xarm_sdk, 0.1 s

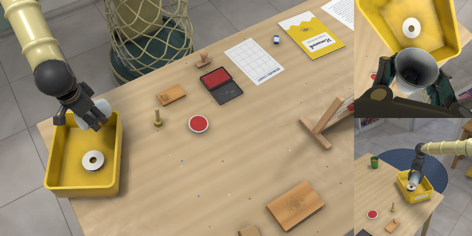R 774 -573 917, -6 19 -98, -96 -27 1, 67. Camera 1338 -617 1743, -44 27 -86, 51 86 0
arm.set_servo_cartesian([773.6, -573.1, 917.1, 179.6, 11.8, -74.5])
arm.set_gripper_position(507)

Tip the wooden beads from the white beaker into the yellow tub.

arm.set_servo_cartesian([774.3, -572.0, 904.0, 179.9, 21.1, -74.3])
arm.set_gripper_position(440)
